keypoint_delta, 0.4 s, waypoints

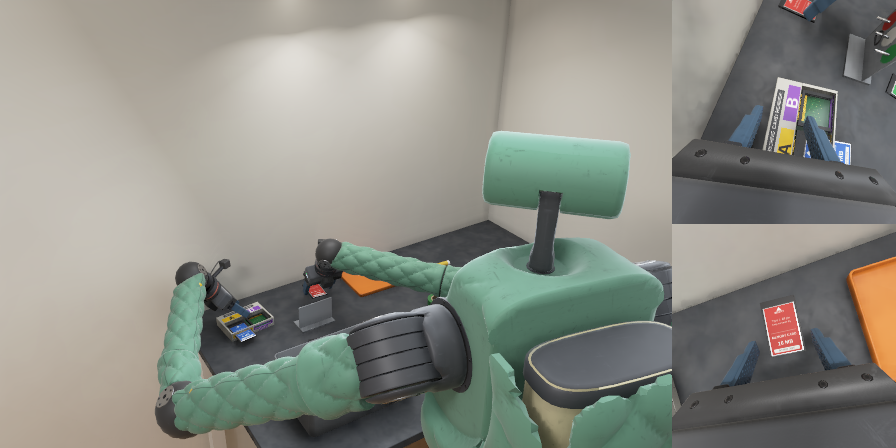R -76 1122 1708, -21 87 45, 91 0 42, 73. L -306 1103 1575, 53 76 38, 58 0 -82, 58. Base. Camera 1150, -1 46 89, 100 2 0

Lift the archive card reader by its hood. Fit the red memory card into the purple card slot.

R500511500501502500501500500 L500511501500500498501501499 B500500500
